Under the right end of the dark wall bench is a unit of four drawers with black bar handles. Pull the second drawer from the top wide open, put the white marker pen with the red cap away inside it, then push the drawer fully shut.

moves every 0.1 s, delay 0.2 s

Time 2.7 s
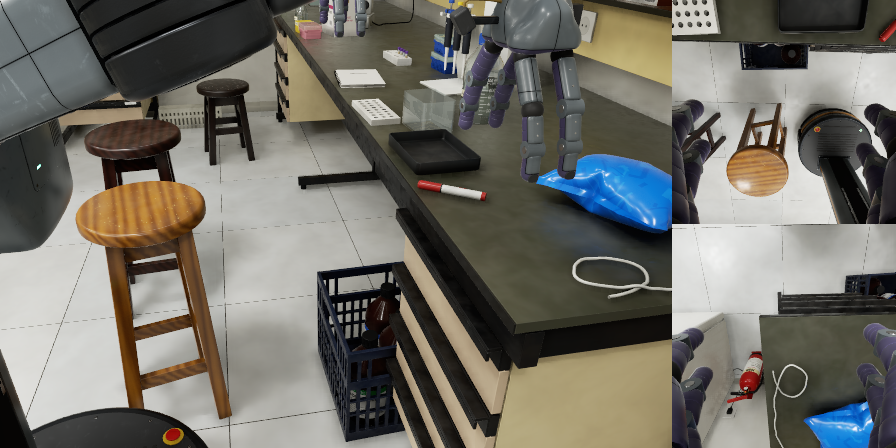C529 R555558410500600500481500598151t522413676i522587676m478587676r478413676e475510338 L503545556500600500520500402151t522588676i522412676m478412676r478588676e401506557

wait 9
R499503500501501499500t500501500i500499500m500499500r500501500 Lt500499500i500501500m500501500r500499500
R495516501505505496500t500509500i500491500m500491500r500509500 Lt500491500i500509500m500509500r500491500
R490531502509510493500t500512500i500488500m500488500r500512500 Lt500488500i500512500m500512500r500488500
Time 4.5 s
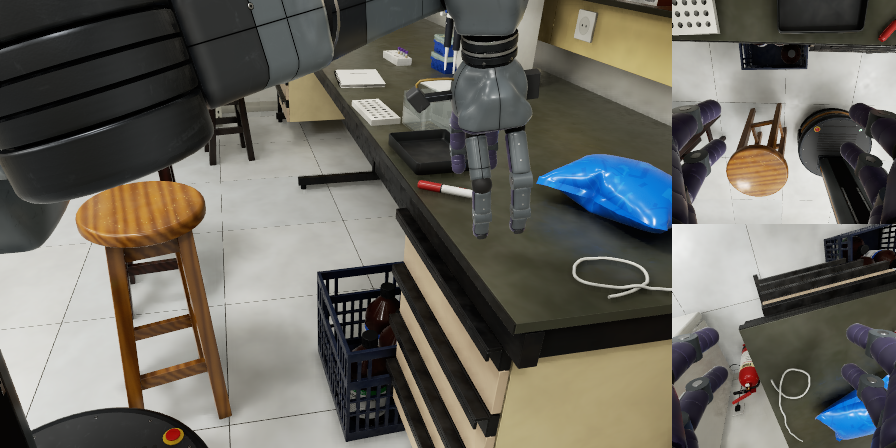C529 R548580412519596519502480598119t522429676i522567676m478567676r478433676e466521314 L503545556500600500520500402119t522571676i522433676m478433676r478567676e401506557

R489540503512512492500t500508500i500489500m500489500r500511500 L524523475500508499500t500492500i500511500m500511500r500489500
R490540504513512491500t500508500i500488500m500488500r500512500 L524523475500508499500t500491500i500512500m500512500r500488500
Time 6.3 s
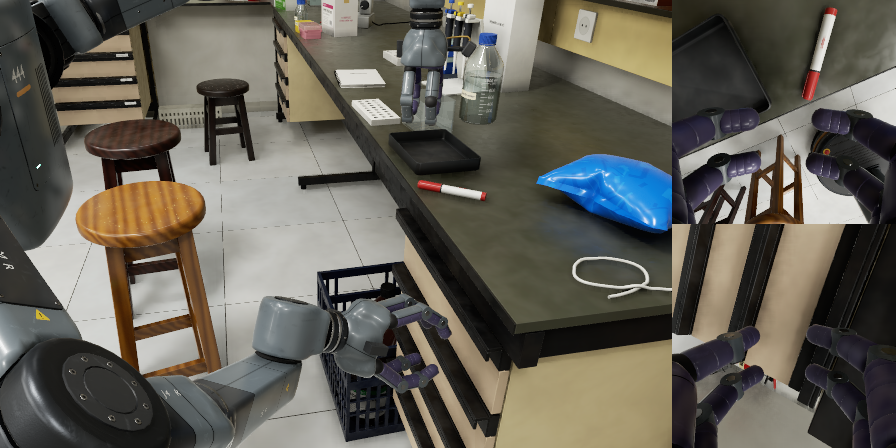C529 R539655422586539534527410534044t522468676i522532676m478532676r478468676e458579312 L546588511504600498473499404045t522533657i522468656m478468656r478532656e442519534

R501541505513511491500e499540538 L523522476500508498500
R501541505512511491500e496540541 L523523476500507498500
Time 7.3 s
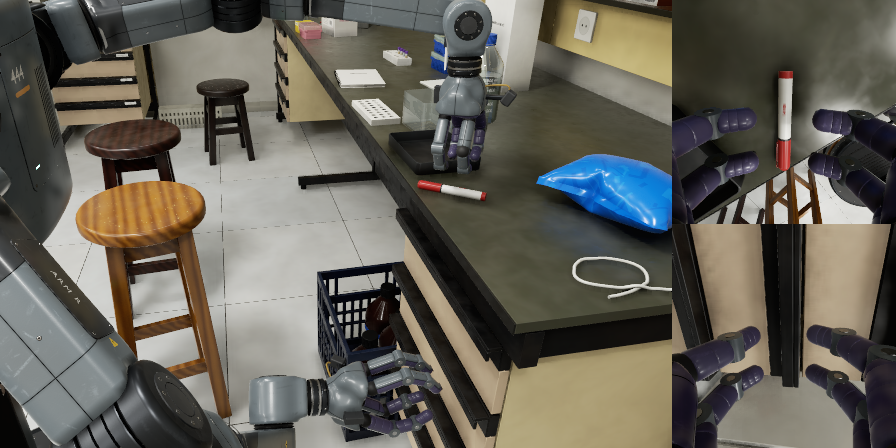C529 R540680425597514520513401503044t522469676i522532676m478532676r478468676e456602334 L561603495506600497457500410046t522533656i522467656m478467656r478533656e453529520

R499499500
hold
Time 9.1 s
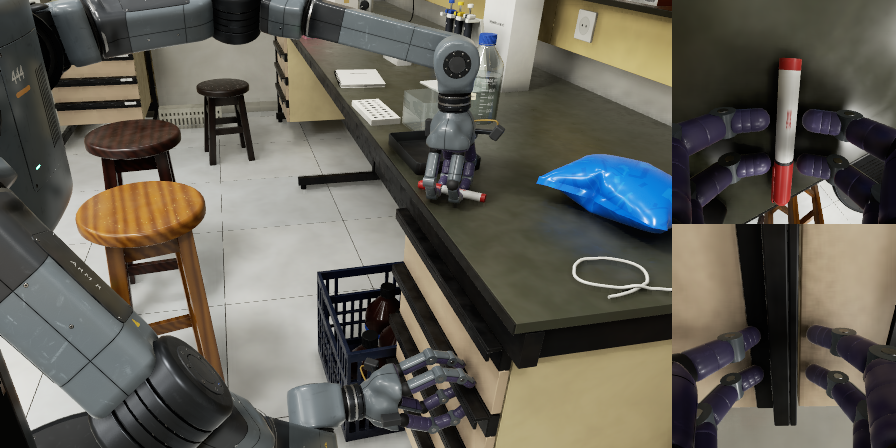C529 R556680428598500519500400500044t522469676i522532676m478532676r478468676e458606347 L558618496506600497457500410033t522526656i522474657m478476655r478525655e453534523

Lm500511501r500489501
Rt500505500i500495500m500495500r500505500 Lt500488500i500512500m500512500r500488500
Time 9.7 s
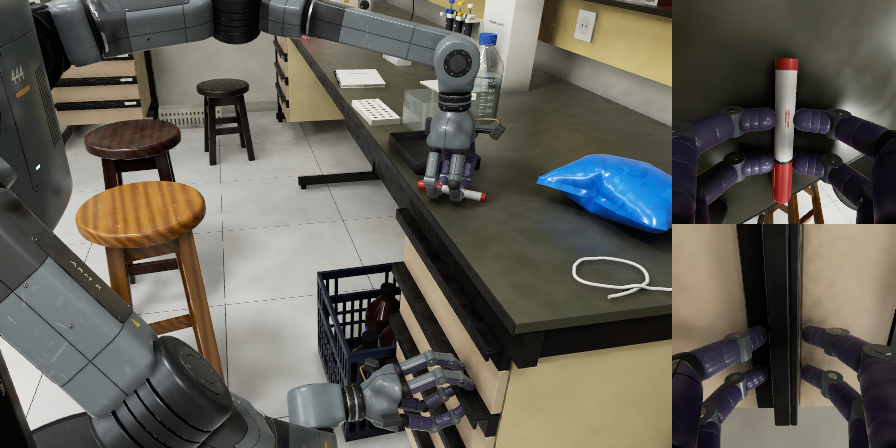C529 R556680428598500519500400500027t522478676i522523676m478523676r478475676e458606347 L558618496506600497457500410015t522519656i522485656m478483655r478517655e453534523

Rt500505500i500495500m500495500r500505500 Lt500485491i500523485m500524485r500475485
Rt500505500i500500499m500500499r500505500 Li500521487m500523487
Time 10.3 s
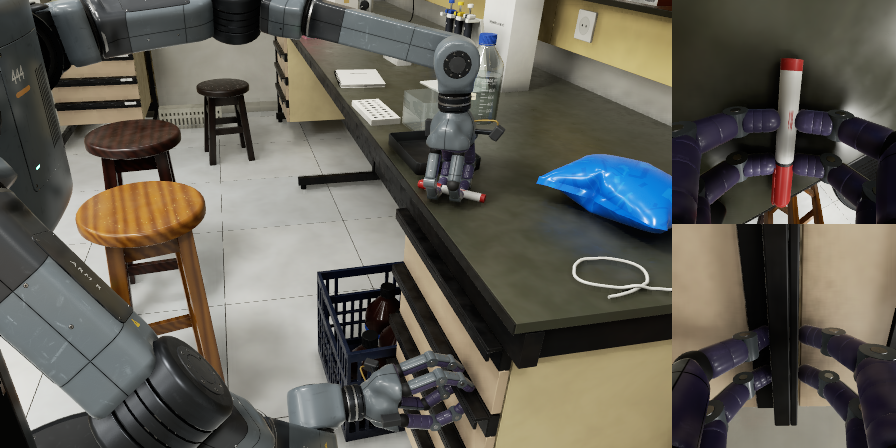C529 R556680428598500520500400500022t522481676i522523676m478523676r478483676e458606347 L558618496506600497457500410010t522517654i522488654m478485654r478516654e453534523

Ri500501500m500501500r500505500
Rt500506498i500492498m500492498r500508497
Rt500517493i500476491m500476491r500524489
Rt500526487i500462481m500462481r500537478
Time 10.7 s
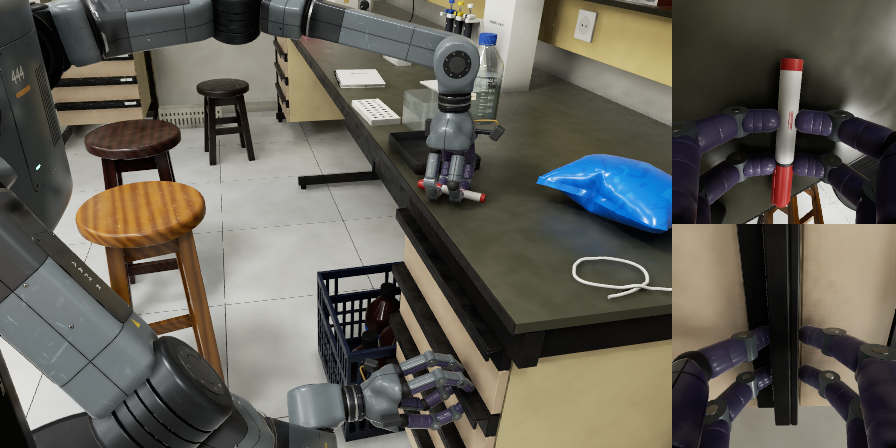C529 R556680428598500519500400500023t522481676i522523676m478523676r478484676e458606347 L558618496506600497457500410010t522517654i522488654m478485654r478516654e453534523

Rt500527485i500461479m500461479r500539476
R496500500t500527486r500538477 L500499501
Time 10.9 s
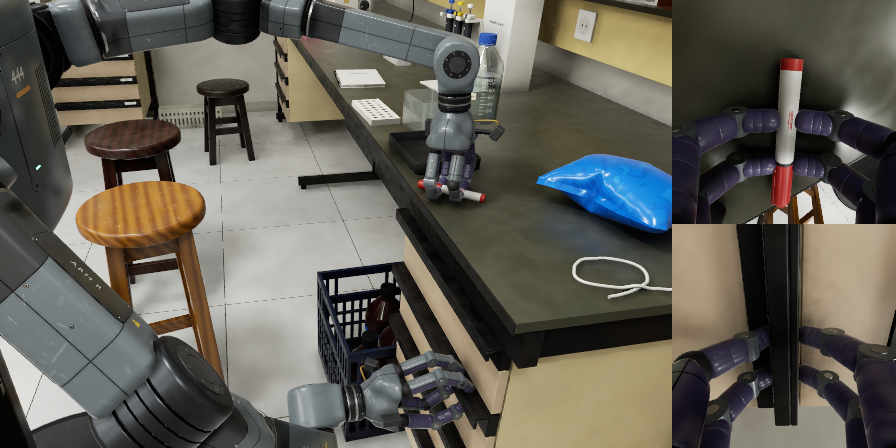C529 R556680428598500519500400500017t522484675i522520675m478520675r478486675e458606347 L558618496506600497457500410010t522517654i522488654m478485654r478516654e453534523

R489500498t500526487r500537478e500498495 L500494501
R479500496e498498489 L500485501
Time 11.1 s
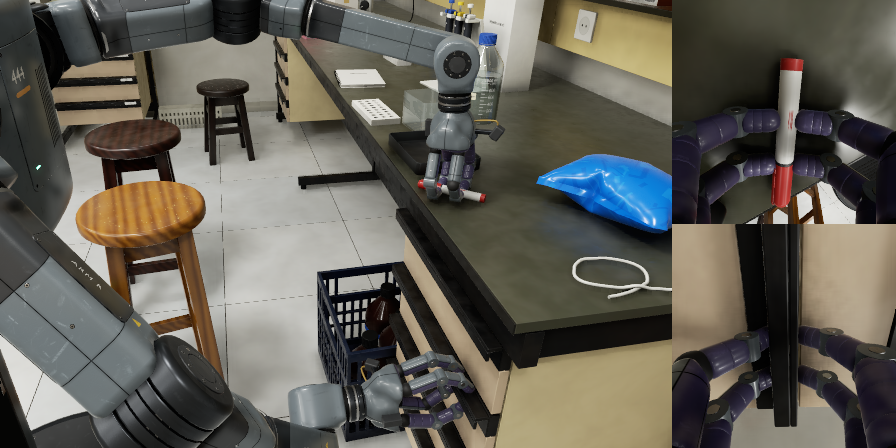C529 R557680428598500520500400500016t522485674i522519675m478519674r478488674e458606347 L558618496506600497457500410010t522517654i522488654m478485654r478516654e453534523

R469500494e494500484 L499476500
R460500493e491501481 L492467498
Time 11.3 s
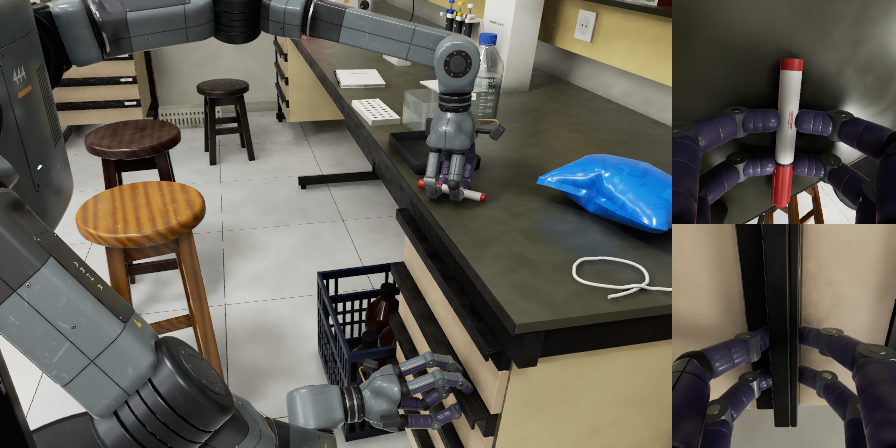C529 R554680428598499520499400500016t522485674i522519675m478519674r478488674e458605346 L558617496506600497457500410010t522517654i522488654m478485654r478515654e452533523

R455500492e490501480 L481458495
R451500491e488502480 L469457494
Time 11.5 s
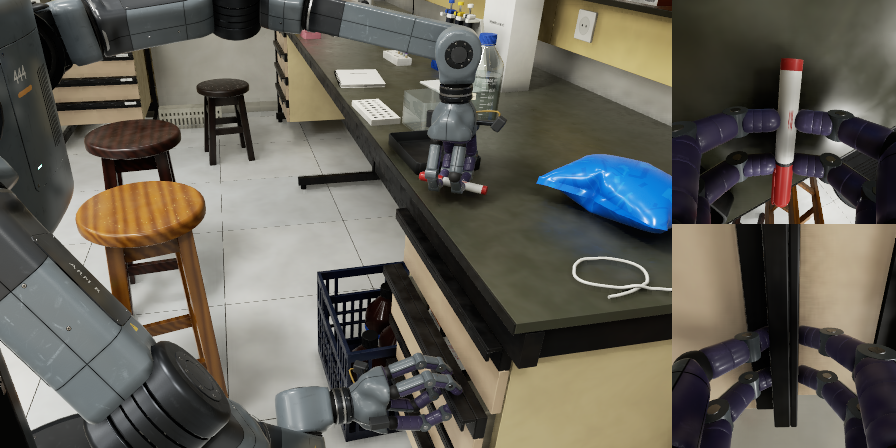C529 R547680426598499520499400500016t522485674i522519675m478519674r478488674e456605342 L558611496506600497456500410010t522517654i522488654m478485654r478515654e451529525

R447500490e487503480 L460462492
R445500490e486503481 L455475490500501500500e471477526
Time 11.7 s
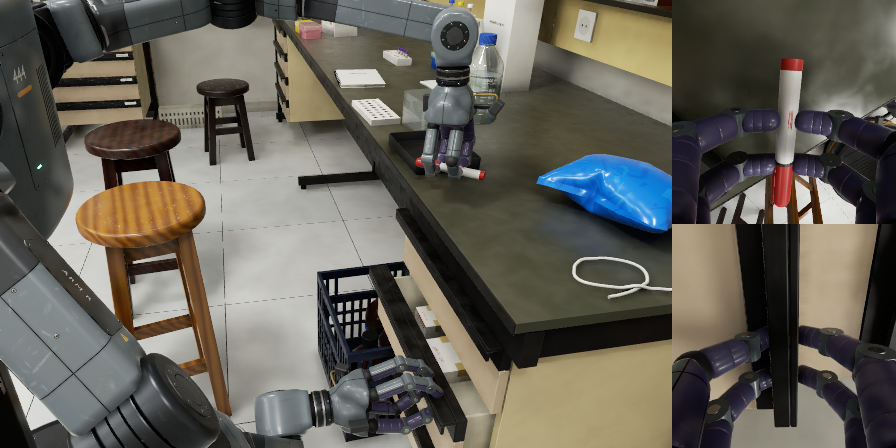C529 R538680425598500520499400500016t522485674i522519675m478519674r478488674e454605337 L553602495507600497457500410010t522517654i522488654m478485654r478515654e446523530

R446500490e486503483 L451492488e471484526
R447500490e486503486 L461502490e479493519
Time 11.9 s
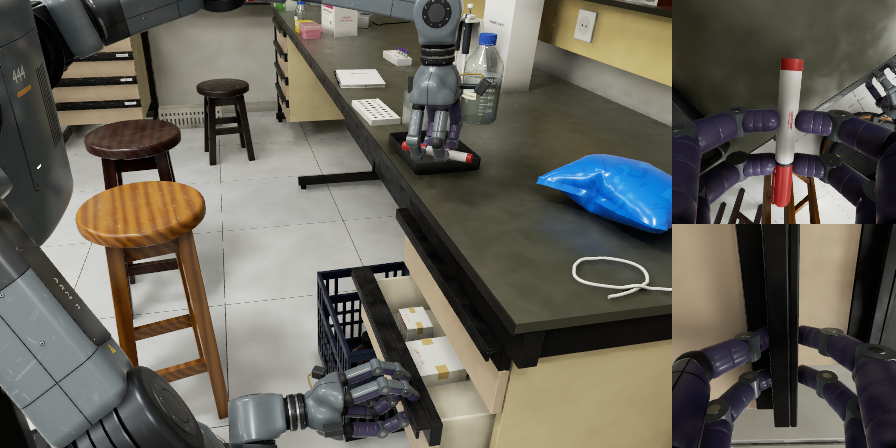C529 R523680422598500520500400500016t522485674i522519675m478519674r478488674e451606333 L541593492508600497456501410010t522517654i522488654m478485654r478515654e439517536

R447500490e485504487 L481503496e492498508
R451500491e486504489
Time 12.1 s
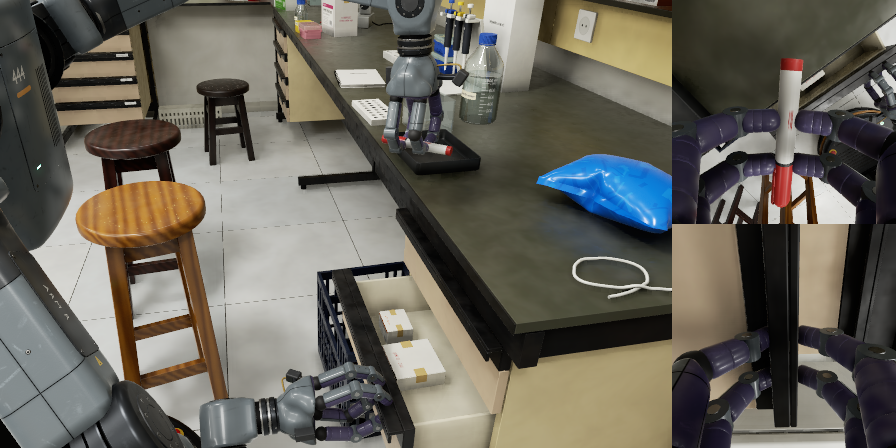C529 R515680420598500520500400500016t522485674i522519675m478519674r478488674e448607330 L533593490508600497456501410010t522517654i522488654m478485654r478515654e434515541

R456500492e487504491
R463500493e489504494
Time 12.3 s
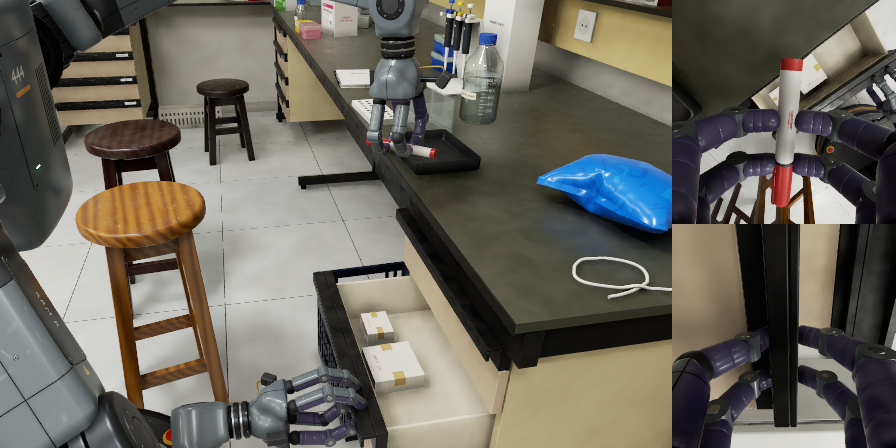C529 R504680418598500520499400500016t522485674i522519675m478519674r478488674e445607328 L531594490508600497456501410010t522517654i522488654m478485654r478515654e433515542

R472500495
R483500497
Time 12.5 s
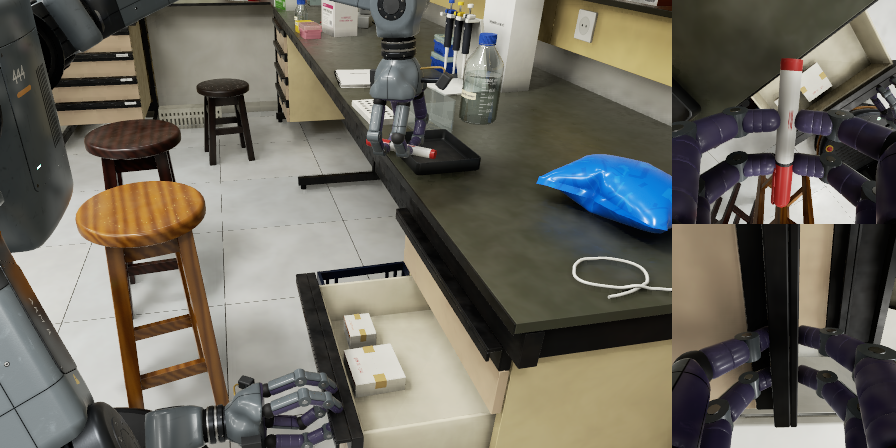C529 R496680416598499520499400500016t522485674i522519675m478519674r478488674e443608326 L531594489507600497456501410010t522517654i522488654m478485654r478515654e433515541

R492500499r500536479
hold
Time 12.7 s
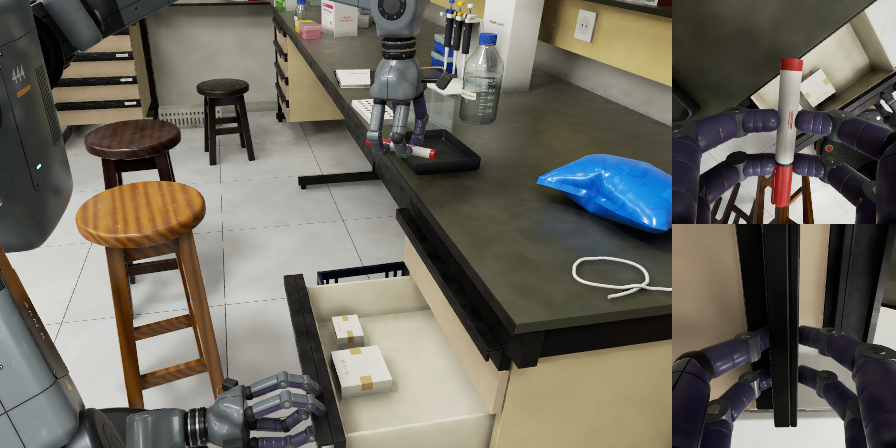C529 R491680415598499520499400500016t522485674i522519675m478519674r478488674e442609326 L531594489507600497456500410010t522517654i522488654m478485654r478515654e434515541

hold
hold
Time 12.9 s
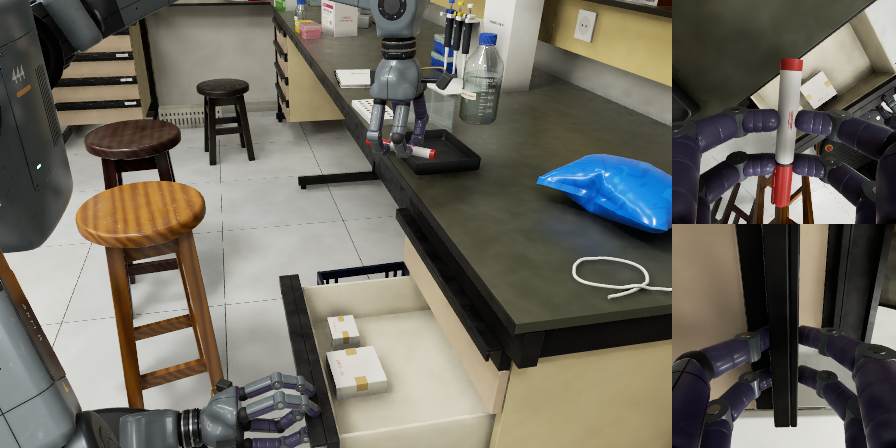C529 R490680415598499520499400500016t522485674i522519675m478519674r478488674e442609326 L531594489507600497456500410010t522517654i522488654m478485654r478515654e434515541

hold
L498499500
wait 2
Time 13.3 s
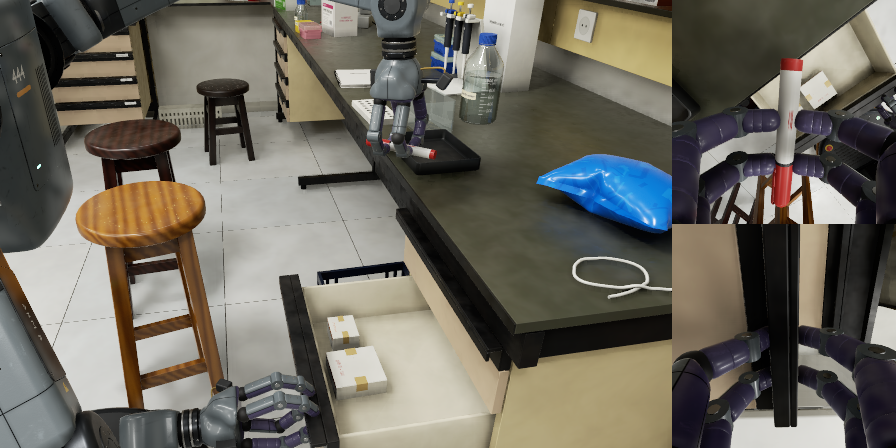C529 R490680415598499520499400500016t522485674i522519675m478519674r478488674e442609326 L530594489507600497456500410010t522517654i522488654m478485654r478515654e433515541

hold
L495517488500501500500
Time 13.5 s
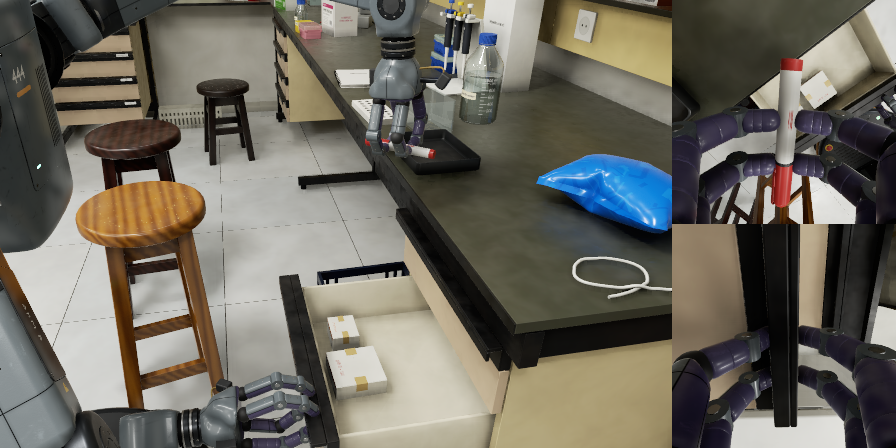C529 R490680415598499520499400500016t522485674i522519675m478519674r478488674e442609326 L530594490507600497456500410010t522517654i522488654m478485654r478515654e433515542

L490534476499502500500
L488541471499503500500
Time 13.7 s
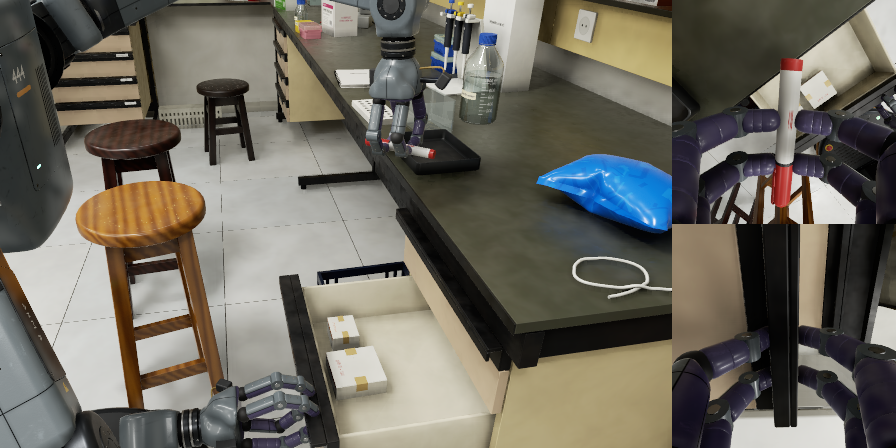C529 R490680415598499520499400500016t522485674i522519675m478519674r478488674e442609326 L529599486506600497455500411010t522517654i522488654m478485654r478515654e434516541

L489540472499503500500i500520488r500476485
L489540472499502500500e511509492
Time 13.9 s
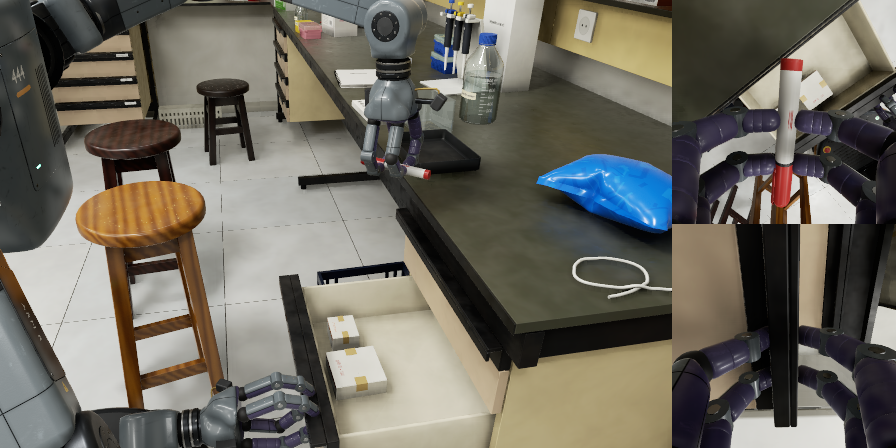C529 R490680415598499520499400500016t522485674i522519675m478519674r478488674e442609326 L526608479506600496453500412010t522517654i522488654m478485654r478515654e436519541

L489540472499503500500
L491540473499504500500
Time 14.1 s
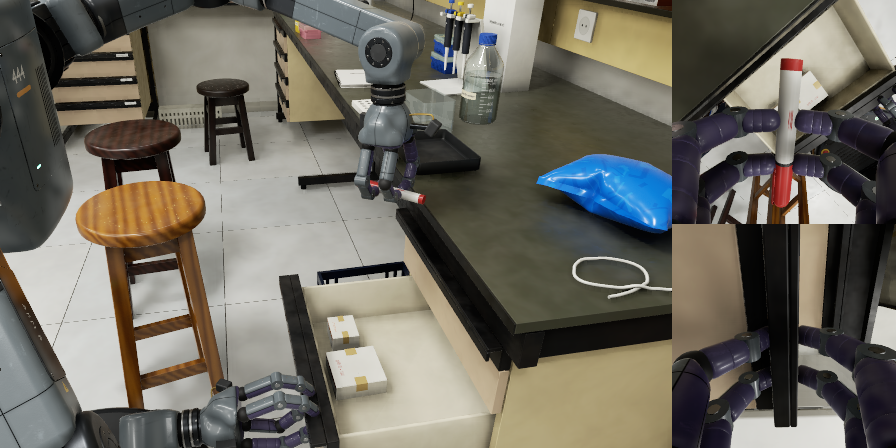C529 R490680415598499520499400500016t522485674i522519675m478519674r478488674e442609326 L525615475506600496452499412010t522517654i522488654m478485654r478515654e439521539

L493540473499504499500
L496541474499504500500
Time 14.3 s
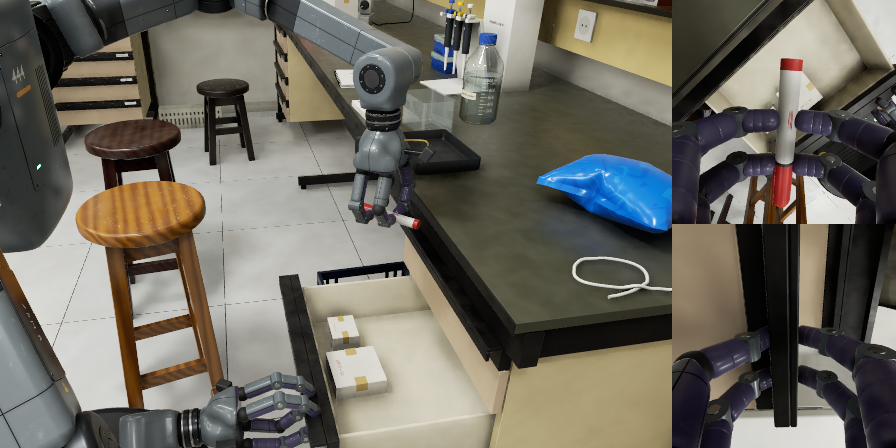C529 R490680415598499520499400500016t522485674i522519675m478519674r478488674e442609326 L523624469505600495449498414010t522517654i522488654m478485654r478515654e442524536

L498542474498504500500
L500542474498505500500e516521482
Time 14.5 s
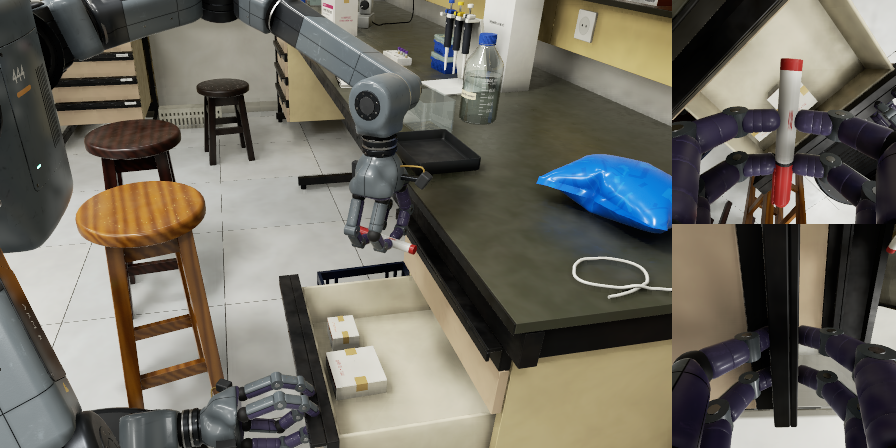C529 R490680415598499520499400500016t522485674i522519675m478519674r478488674e442609326 L522636461505600494446498416010t522517654i522488654m478485654r478515654e446529533

L501542475498506500500e516523480
L502543475498505500500e516525477
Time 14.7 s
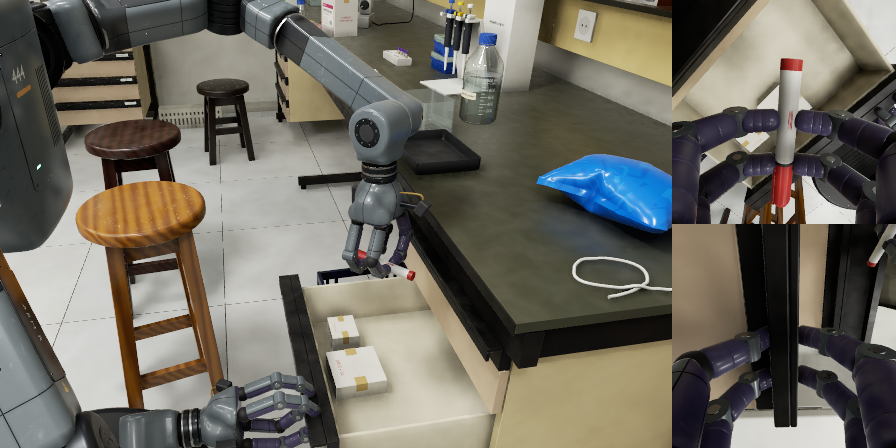C529 R490680415598499520499400500016t522485674i522519675m478519674r478488674e442609326 L522643457504600493443497418010t522517654i522488654m478485654r478515654e449534529

L503543476498505500500
Ri500461479m500462479r500535480 L503542476498506501500
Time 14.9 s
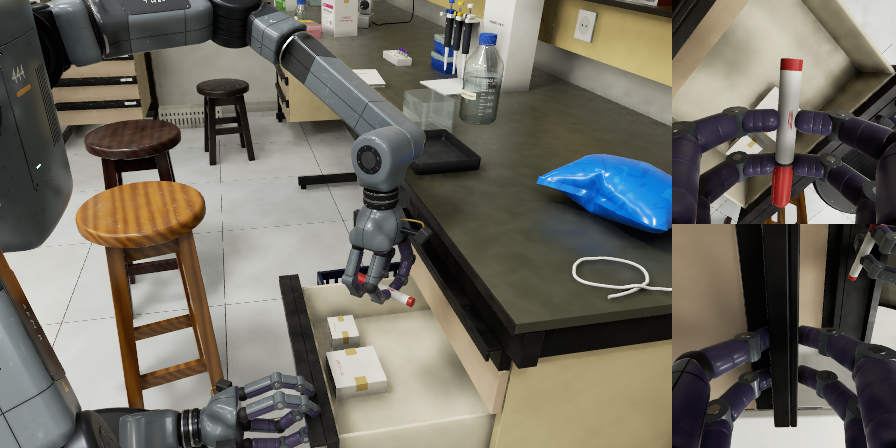C529 R490680415598499520499400500016t522485674i522520675m478519674r478488674e442609326 L522653451503600492440495420010t522517654i522488654m478485654r478515654e453539523

L503542475498506501500
L503543476498506500500
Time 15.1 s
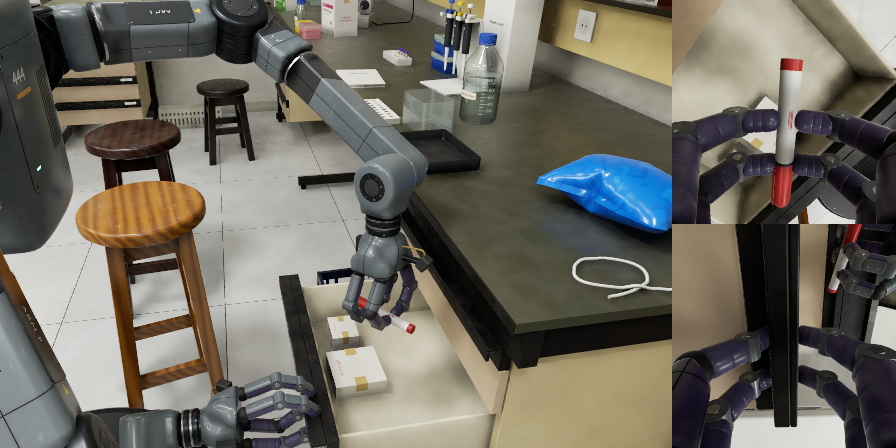C529 R490680415598499520499400500016t522485674i522519675m478519674r478488674e442609325 L523663445501600490436493423010t522517654i522488654m478485654r478515654e456546518

L504543476498506500500
L505544478498506501500
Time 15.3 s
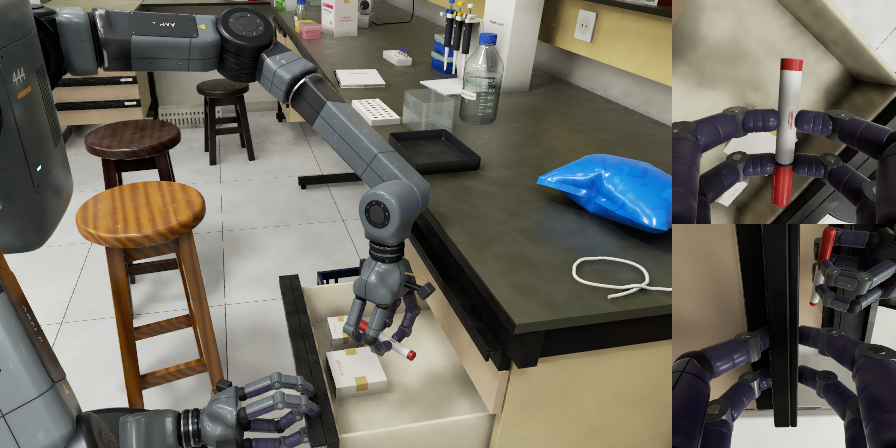C529 R490680415598499520499400500016t522485674i522519675m478519674r478488674e442609325 L523672440500599489433491426010t522517654i522488654m478485654r478515654e458554512

L506545480498506501500
L506544483498505501500
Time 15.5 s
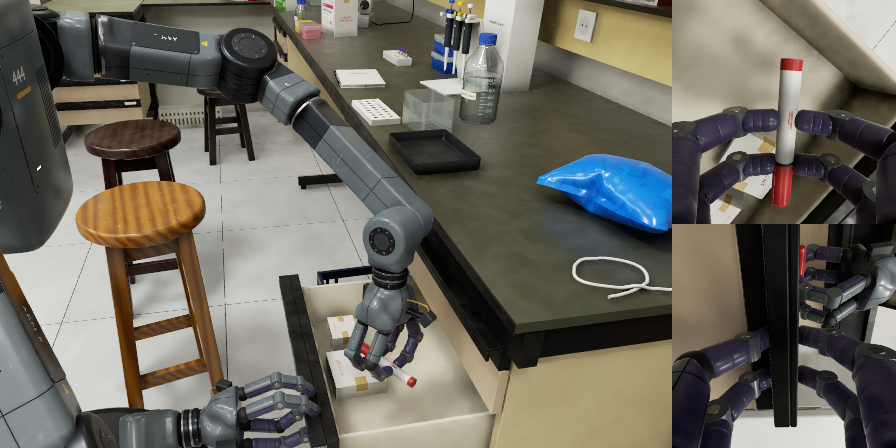C529 R490680415598499520499400500016t522485674i522519675m478519674r478488674e442609325 L524682434497599488430489430010t522517654i522488654m478485654r478515654e459563505

L506543487499505501500
L504536493499504500500
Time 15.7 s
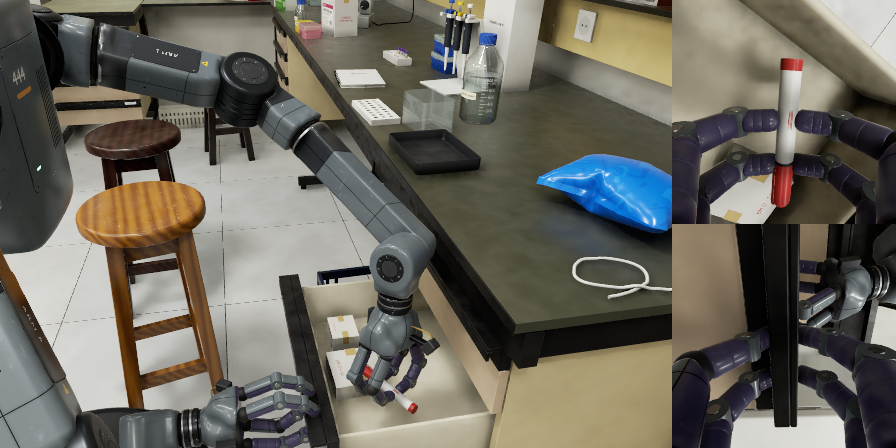C529 R490680415598499520499400500016t522485674i522519675m478519674r478488674e442609325 L525692430495599486427487433010t522517654i522488654m478485654r478515654e458572496

L502527498
L501519501
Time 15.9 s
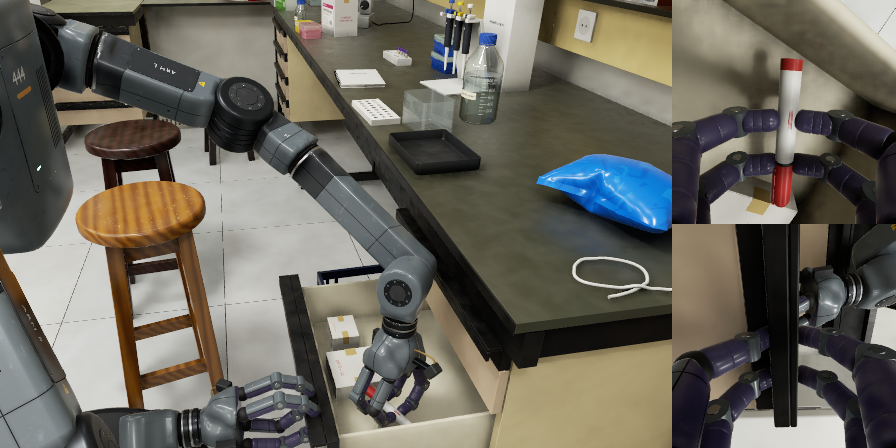C529 R490680415598499520499400500016t522485674i522519675m478519674r478488674e442609325 L526702428493599486425485436010t522517654i522488654m478485654r478515654e456580489

L500513501
L501508501t500488493r500476484
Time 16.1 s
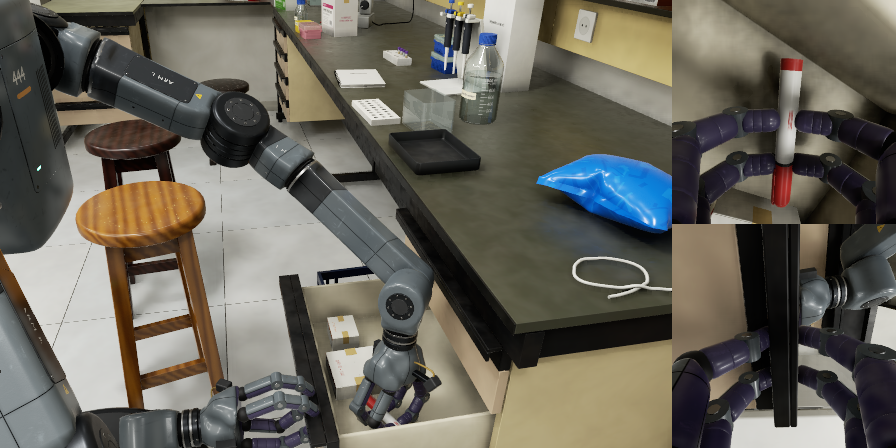C529 R490680415598499520499400500016t522485674i522519675m478519674r478488674e442609325 L526705428493599486425486436010t522517654i522488654m478485654r478515654e454583485

L501506501
L500503500
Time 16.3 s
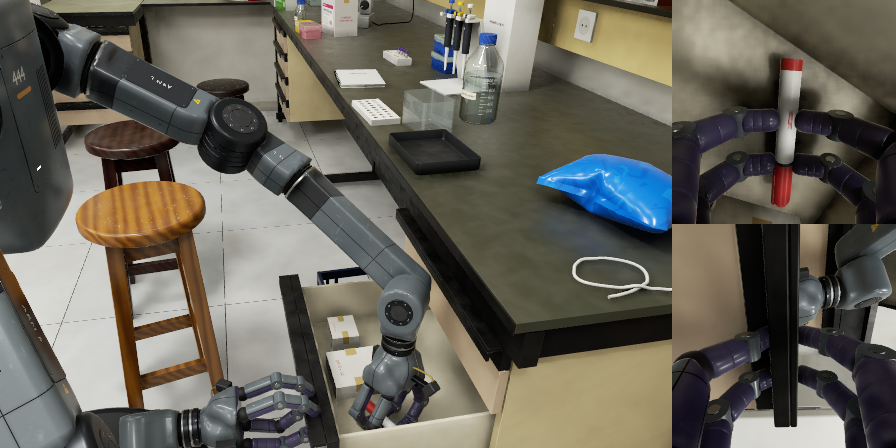C529 R490680415598499520499400500016t522485674i522519675m478519674r478488674e442609325 L526707429494599486425486436010t522517654i522488654m478485654r478515654e454585484

hold
hold
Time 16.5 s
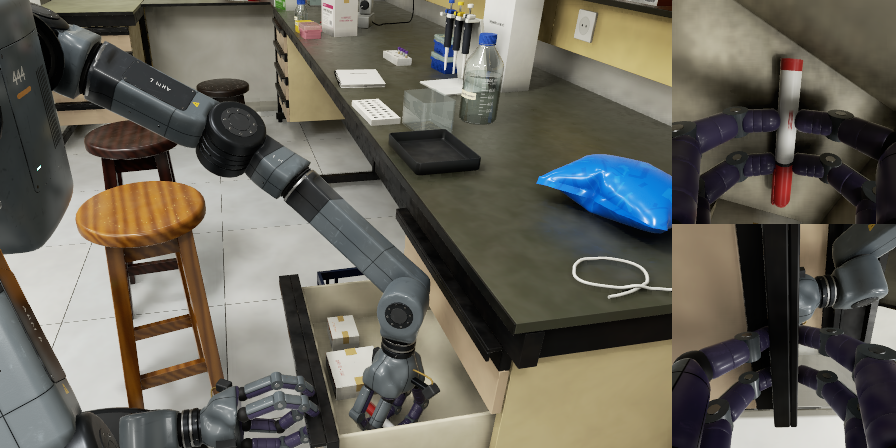C529 R490680415598499520499400500016t522485674i522519675m478519674r478488674e442609325 L526708429494599486425486436010t522517654i522488654m478485654r478515654e453586483

Lt500489494i500517491m500519489r500479487
Lt500495497i500508496m500509496r500490495
Lt500501500i500501500m500501500r500499500
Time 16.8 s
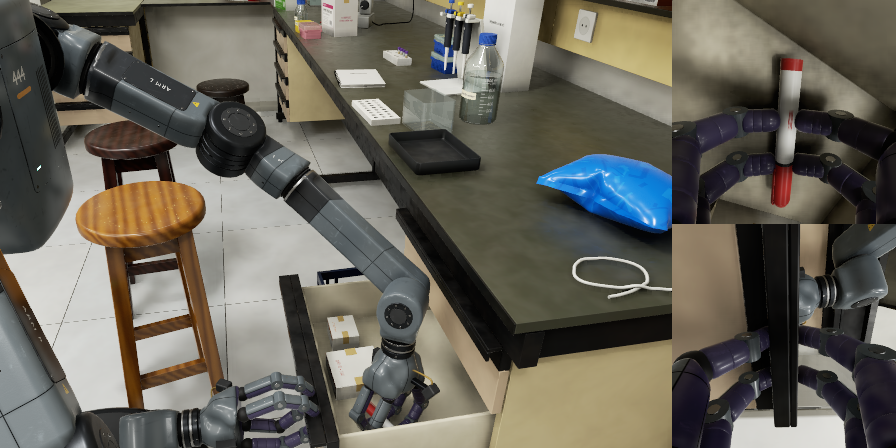C529 R490680415598499520499400500016t522485674i522519675m478519674r478488674e442609325 L526708429494599486425486436010t522517654i522488654m478485654r478515654e453585484

Lt500502500i500499500m500499500r500501500
Lt500503500i500498500m500498500r500502500
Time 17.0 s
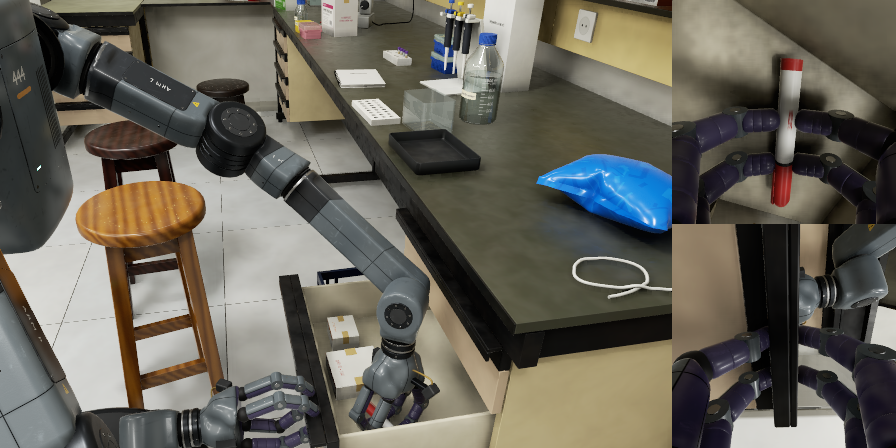C529 R490680415598499520499400500016t522485674i522519675m478519674r478488674e442609325 L526708429494599486425486436012t522518654i522487655m478484655r478516655e453585484

Lt500503499i500497499m500497499r500503499
Lt500506501i500490500m500494500r500506500
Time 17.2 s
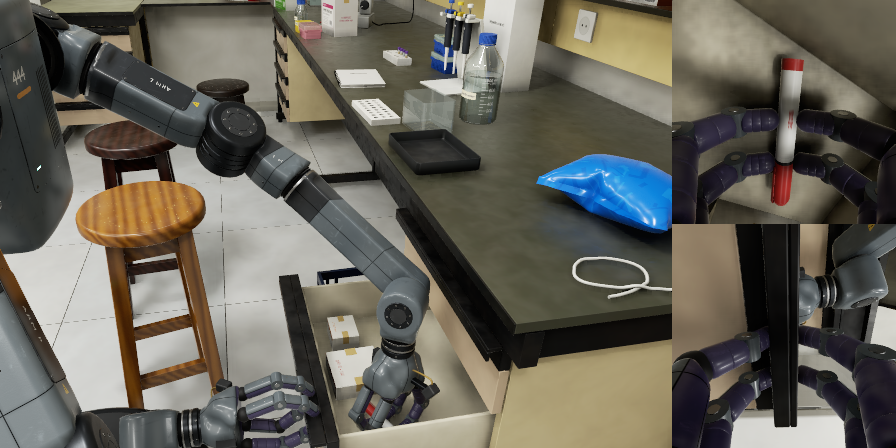C529 R490680415598499520499400500016t522485674i522519675m478519674r478488674e442609325 L526708429494599486425486436015t522520655i522486655m478483655r478518655e453585484

Lt500503501m500494501r500506501
Ri500461478r500534481 Lr500504501
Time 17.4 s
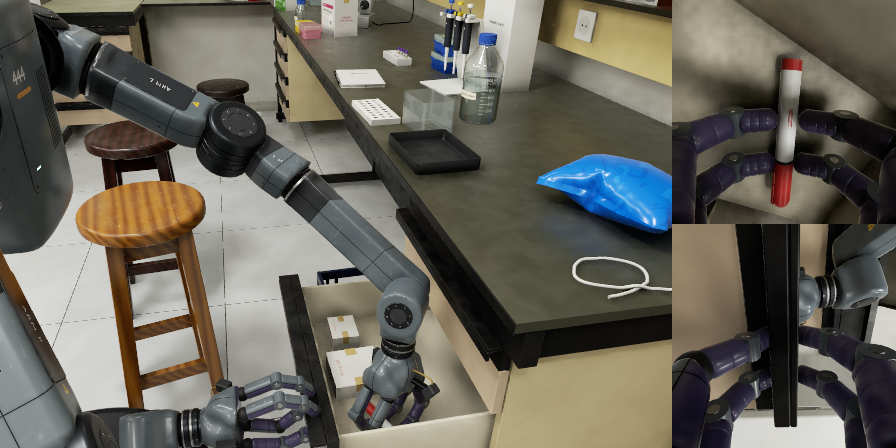C529 R490680415598499520499400500016t522485674i522519675m478519674r478488674e442609325 L526708429494599486425486436024t522524655i522480655m478479655r478521655e453585484

hold
Li500499501
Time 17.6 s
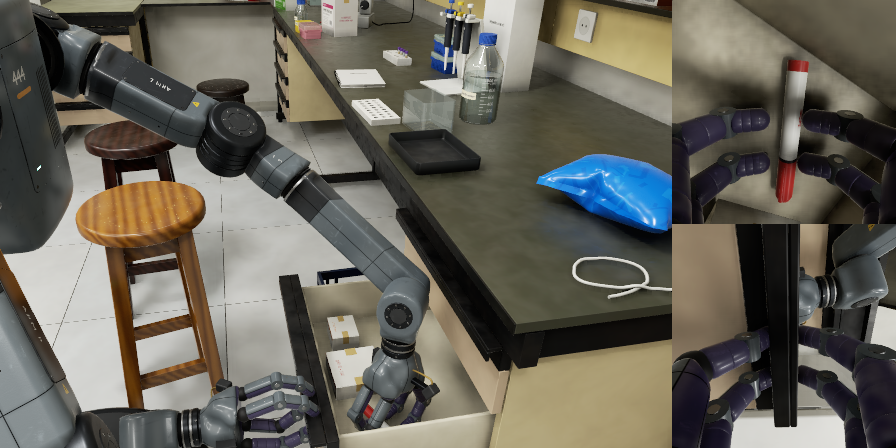C529 R490680415598499520499400500016t522485674i522519675m478519674r478488674e442609325 L526708429494599486425486436028t522524655i522477655m478477655r478524655e453585484

L500496500t500500501m500499501
L500491500
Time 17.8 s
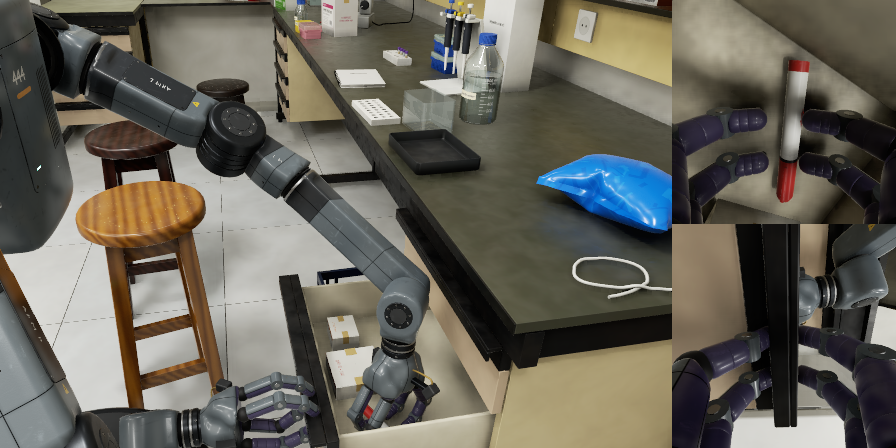C529 R490680415598499520499400500016t522485674i522519675m478519674r478488674e442609325 L526708429494599486425486436029t522524655i522476655m478477655r478524655e453585484

L500483500
L499476501
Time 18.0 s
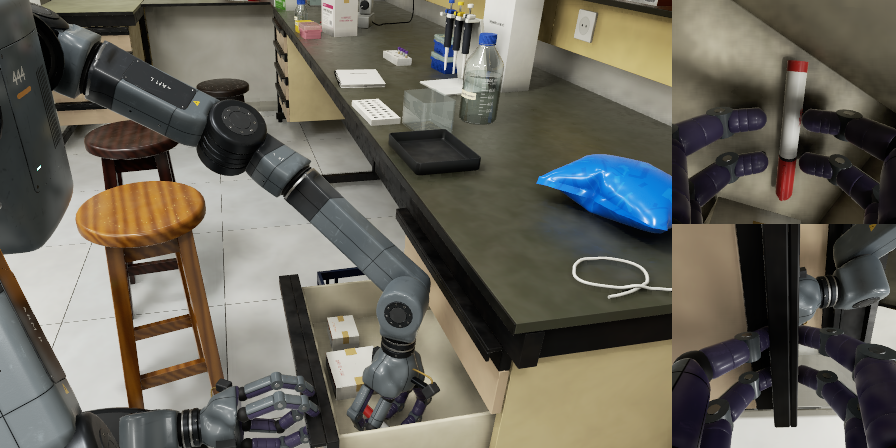C529 R490680415598499520499400500016t522485674i522519675m478519674r478488674e442609325 L527706428495599486425487436029t522524656i522476656m478476656r478524655e454584485

L495466505
L490457510500500500500
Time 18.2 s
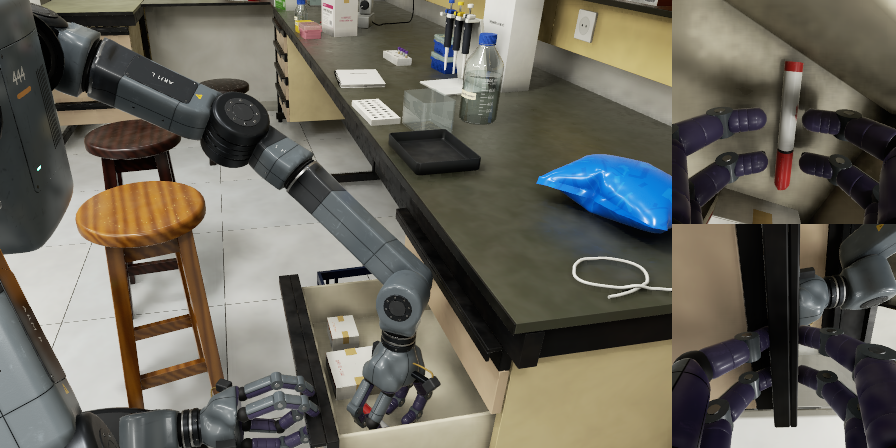C529 R490680415598499520499400500016t522485674i522519675m478519674r478488674e442609325 L526701429495599486425487436029t522524656i522476656m478476656r478524655e456580489

L489454517
L489456523
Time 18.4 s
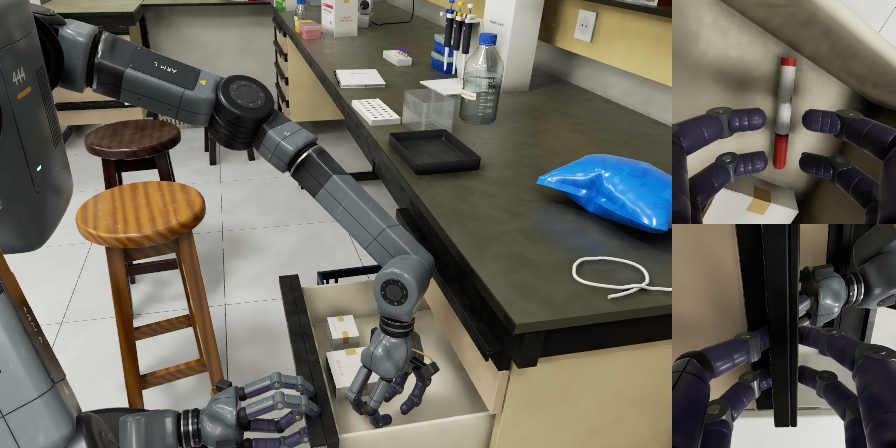C529 R490680415598499520499400500016t522485674i522519675m478519674r478488674e442609325 L524692431496599486425488435029t522524656i522476656m478476656r478524655e458572498

L489458526
L490458527
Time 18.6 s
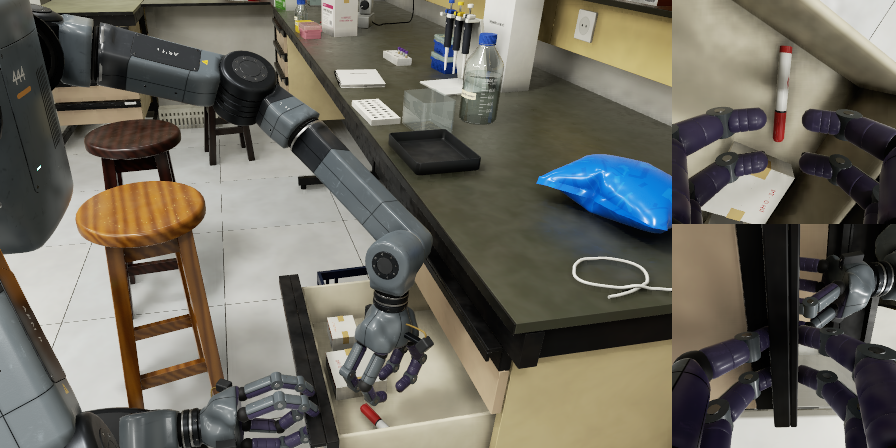C529 R490680415598499520499400500016t522485674i522519675m478519674r478488674e442609325 L522682436496599486425488435029t522524656i522476656m478476656r478524655e457564508

R504500502 L490458527
R511500503 L490458528500500502500
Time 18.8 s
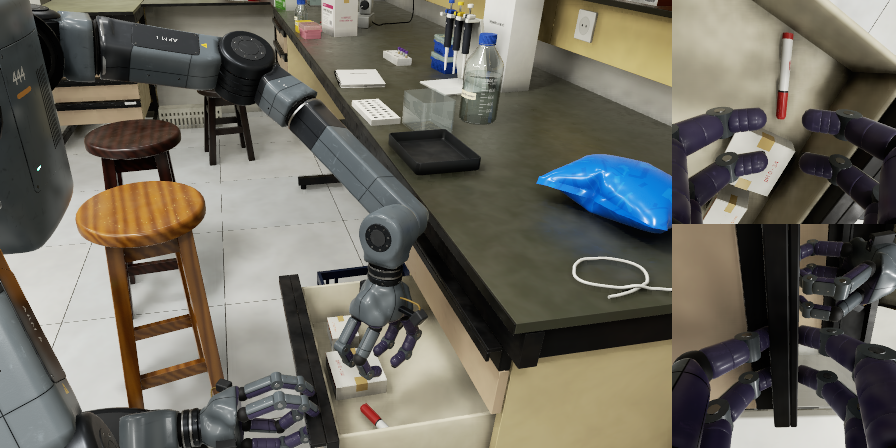C529 R490680415598499520499400500016t522485674i522519675m478519674r478488674e442609325 L519673441496599486425488435029t522524656i522476656m478476656r478524655e455557516

R524500505 L490459528
R535500508e511495507 L491460528
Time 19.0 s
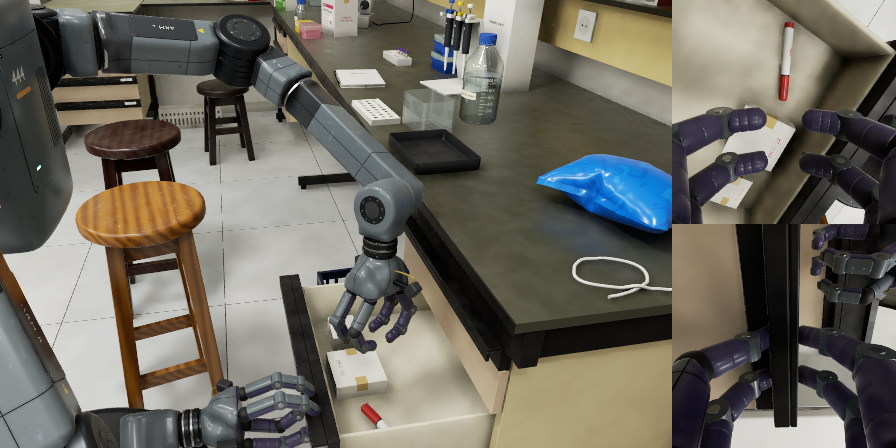C529 R492680415598499520499400500015t522485674i522519674m478519674r478488674e442609326 L517663447496599486425488435029t522524656i522476656m478476656r478524655e452551524

R544500510e514495510 L491460528
R550500511e514495511 L491460527
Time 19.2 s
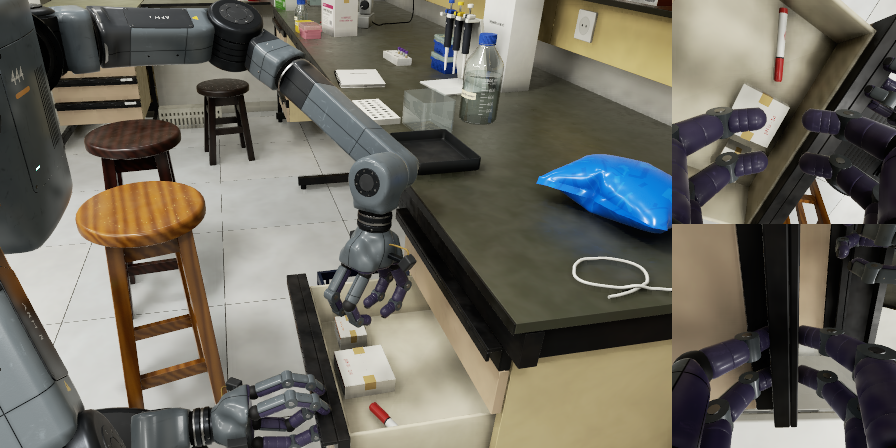C529 R499680417598499520499400500015t522485674i522520674m478519674r478488674e444608327 L515654454496599486425487435029t522524656i522476656m478476656r478524655e448545531

R552500511e514496512 L494473518
R553500511e514496514 L498490507
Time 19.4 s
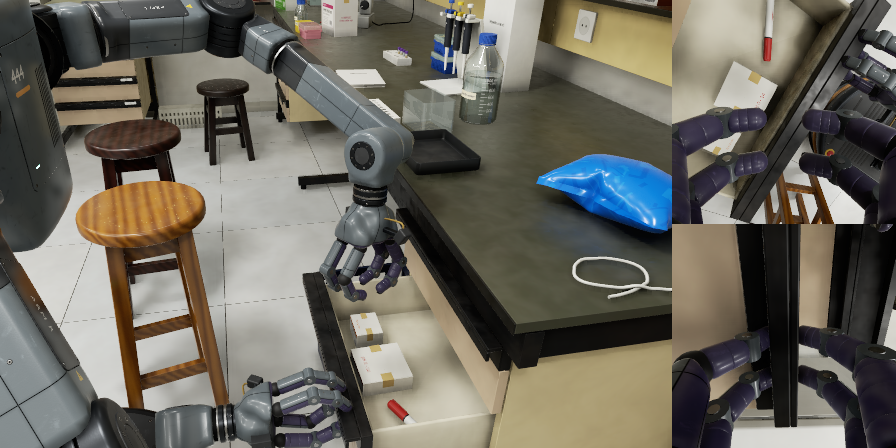C529 R509680419598499520499400500015t522485674i522520675m478519674r478488674e447607329 L513645459496599486425487435029t522524656i522476656m478476656r478524655e444541537

R553500511e514497515
R553500511e514497517
